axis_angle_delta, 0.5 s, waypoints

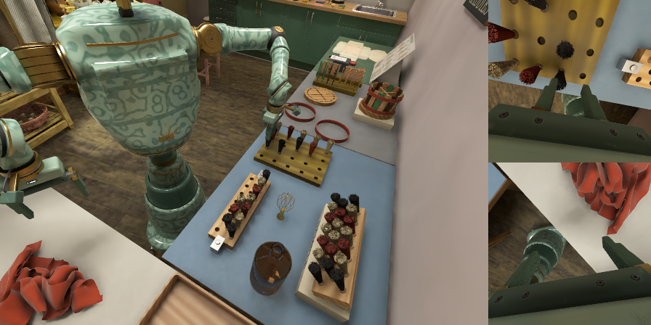R 312 -341 207, 1 0 -100, 0 -100 0, 110. L 306 393 124, 1 0 -100, 44 -90 0, 42. Base. Camera 827 -158 710, -54 44 -72, 57 82 6

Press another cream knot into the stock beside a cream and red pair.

right position: 0.0 0.0 0.0; rotation: -0.91 0.40 0.09 0.1
left position: -7.4 11.8 -0.4; rotation: 0.08 0.19 0.98 0.5
base: 0.0 0.0 0.0
